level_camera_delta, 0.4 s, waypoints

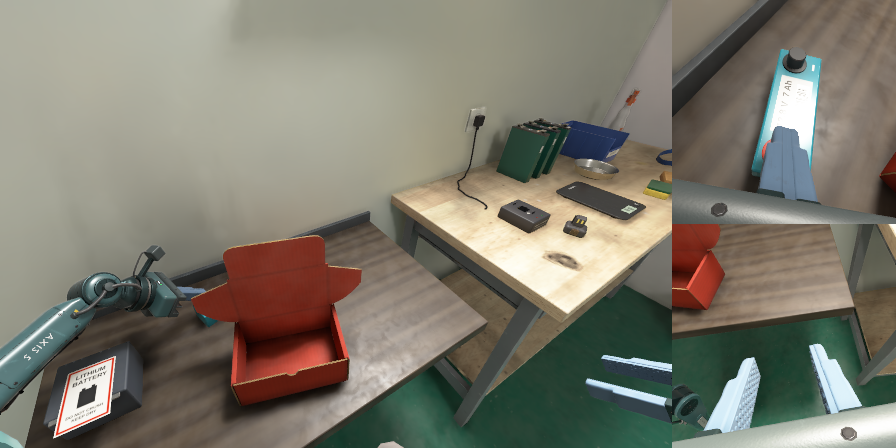R 361 385 186, -43 66 61, 81 -1 58, 45. L -328 534 452, 46 68 57, 77 1 -64, 0. Base. Head 10 36. Camera 616, 0 59 81, 100 0 0

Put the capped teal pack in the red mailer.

R500500501 L502482508493501505540 B500500500
